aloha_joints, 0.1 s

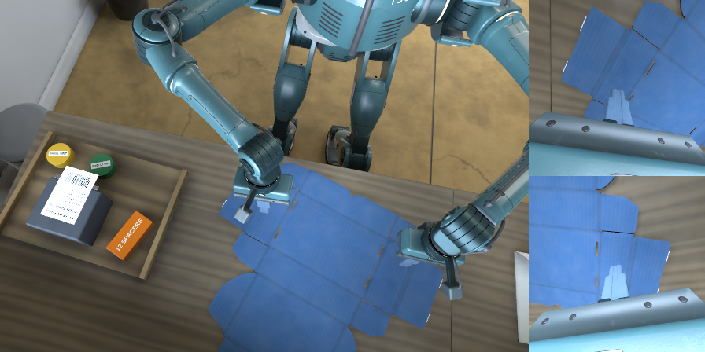R joints 99 33 -99 89 -86 77 -124, 535 -129 54, 14 8 -99, 1 -100 -8, 0. L joints 99 32 -102 73 99 -76 39, 590 187 50, 12 -9 -99, -1 -100 9, 0. Torso joints 243. Base. Camera 758 -103 828, -35 -5 -93, -19 98 2
[1.734, 0.567, -1.789, 1.274, 1.728, -1.335, 0.680, 0.00, 1.732, 0.573, -1.732, 1.553, -1.504, 1.351, -2.168, 0.00, 0.243, 0.000, 0.000, 0.000]

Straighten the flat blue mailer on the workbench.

[1.685, 0.570, -1.796, 1.276, 1.692, -1.285, 0.679, 0.00, 1.681, 0.567, -1.754, 1.555, -1.556, 1.294, -2.153, 0.00, 0.243, 0.000, 0.000, 0.000]
